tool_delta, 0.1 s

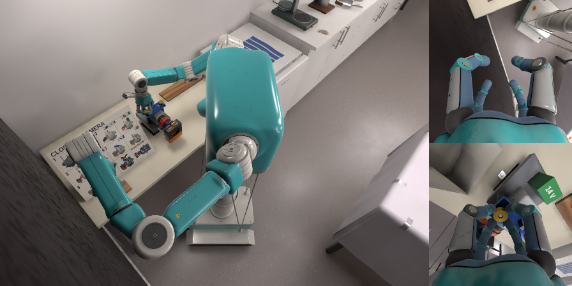R -309 1074 920, 2 100 0, 70 -1 72, 25, tips 0 -20 123, 20 0 123, 0 19 123, -19 0 123. L -310 803 372, 0 100 0, 28 0 96, 53, tips 0 33 123, 33 0 123, 0 -33 123, -33 0 123. Base. Camera 2064, 4 83 56, 100 -4 0

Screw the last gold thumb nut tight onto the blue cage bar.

R500500499500500500503t500499500i501500500m500501500r498500500 L500500500500500500499t500500500i500500500m500500500r500500500
